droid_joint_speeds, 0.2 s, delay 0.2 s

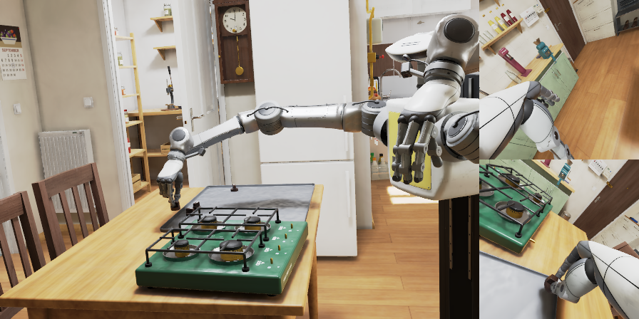R joints 84 56 -114 38 -14 56 104, 801 -393 98, 0 0 -100, 65 76 0, 0, tips 17 38 134, 17 60 135, 7 48 68, -11 47 60. L joints 40 129 -32 121 95 -61 58, 472 569 352, 0 0 -100, -85 -53 0, 104, tips 9 10 133, 25 -112 135, 6 -113 135, -11 -113 131. Torso joints 589. Base. Camera 960 1299 539, -23 -96 -18, -97 25 -8

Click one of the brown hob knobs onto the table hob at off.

[0.40, 0.08, -0.11, 0.71, -0.23, -0.33, 0.46, 1.00, 0.000, 0.000, 0.000, 0.000, 0.000, 0.000, 0.000, 0.000, 0.000, 0.000, 0.000, 0.000, 0.00, -0.01, 0.01, 0.00, -0.01, -0.01, 0.01, 0.00, 0.000, 0.000, 0.000, 0.000, 0.000, 0.000, 0.000, 0.000, 0.000, 0.000, 0.000, 0.000, 0.001, 0.000, 0.000, 0.00]
